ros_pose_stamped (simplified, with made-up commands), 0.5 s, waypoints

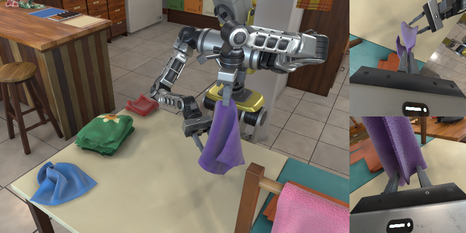R 483 155 969, 49 81 -32, 85 -52 0, 46. L 493 206 1185, 0 0 -100, -97 -23 0, 4. Base. Camera 1223 538 1659, -67 -48 -56, -59 81 1
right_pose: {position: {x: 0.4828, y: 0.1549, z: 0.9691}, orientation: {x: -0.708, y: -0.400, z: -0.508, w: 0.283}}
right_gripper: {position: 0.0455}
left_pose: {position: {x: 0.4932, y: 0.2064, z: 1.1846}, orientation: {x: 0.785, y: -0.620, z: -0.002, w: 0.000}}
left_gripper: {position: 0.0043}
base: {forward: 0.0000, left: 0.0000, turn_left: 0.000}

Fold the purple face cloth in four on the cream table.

right_pose: {position: {x: 0.4826, y: 0.1548, z: 0.9690}, orientation: {x: -0.706, y: -0.398, z: -0.511, w: 0.287}}
right_gripper: {position: 0.0339}
left_pose: {position: {x: 0.4932, y: 0.2064, z: 1.1848}, orientation: {x: 0.785, y: -0.619, z: -0.002, w: 0.000}}
left_gripper: {position: 0.0000}
base: {forward: -0.0001, left: 0.0000, turn_left: 0.000}
